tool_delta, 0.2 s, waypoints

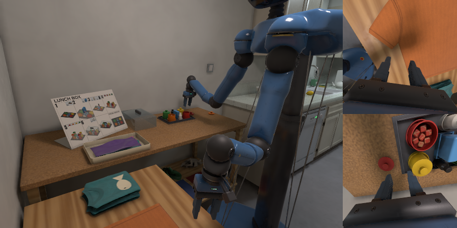R 147 418 1668, -10 99 14, -82 -1 -57, 39. L 113 466 491, -12 99 -1, -99 -12 -10, 47. Base. Camera 516, 1 29 96, 100 -2 0

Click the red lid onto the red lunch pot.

R504474514501504506500 L500500500 B500500500
